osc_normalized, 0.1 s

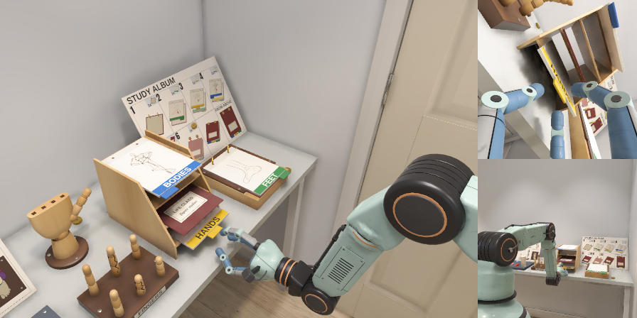R 705 100 799, 98 21 -4, 19 -80 57, 40, tips 0 -28 147, 25 14 147, -24 14 147. Base. Camera 257 502 1482, 58 -57 -59, -69 -72 1

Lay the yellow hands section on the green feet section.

[0.002, 0.002, -0.002, 0.000, 0.000, 0.000, 0.43, 0.000, 0.000, 0.000, 0.000, 0.000, 0.000, 0.000, 0.000, 0.000, 0.000, 0.000, 0.000]
